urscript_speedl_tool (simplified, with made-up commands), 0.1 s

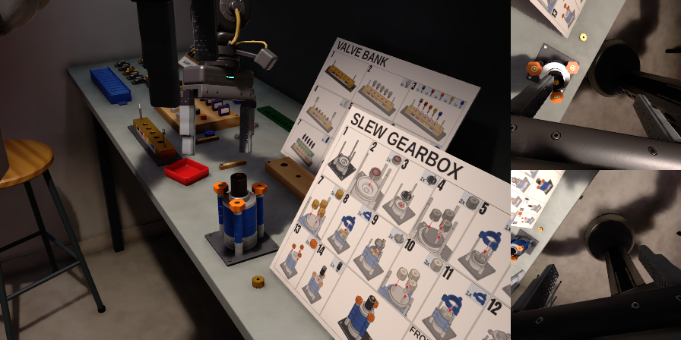R -56 123 424, 0 100 0, -16 0 -99, 110. L -63 355 775, -3 93 -37, -69 -29 -67, 110. Camera 567, -1 46 89, 100 1 0

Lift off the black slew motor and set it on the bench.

right: speedl(in_tool([0.000, 0.000, 0.000, 0.00, 0.00, 0.00]), a=5)
right: rq_move(0)
left: speedl(in_tool([0.001, -0.038, -0.047, 0.28, -0.34, 1.15]), a=5)
left: rq_move(0)
